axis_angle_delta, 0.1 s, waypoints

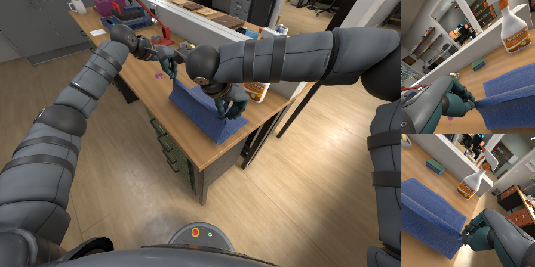R 459 -27 129, -1 0 -100, 74 -68 -1, 0, tips 14 41 125, 21 52 126, 2 52 125, -13 47 121, -27 49 110. L 650 180 128, 19 -8 -98, -88 43 -20, 0, tips 16 -39 125, 23 -53 126, 3 -51 125, -12 -47 122, -27 -48 110. Camera 129 9 462, 58 7 -81, 11 -99 0

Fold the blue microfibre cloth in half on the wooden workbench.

right position: 4.1 -4.2 -4.9; rotation: -0.54 0.01 0.84 0.8; gripper: 0.1; thumb: 0.6 3.5 -1.8; index: -0.2 -2.0 -1.0; middle: 0.2 -0.9 -0.5; ring: 0.0 0.0 0.0; little: -0.1 0.1 0.0
left position: 4.0 -4.5 -4.7; rotation: -0.34 -0.64 0.70 9.5; thumb: 0.4 -3.6 -1.9; index: -0.4 2.2 -1.0; middle: 0.1 1.0 -0.5; ring: 0.0 0.0 0.0; little: 0.0 0.0 0.0
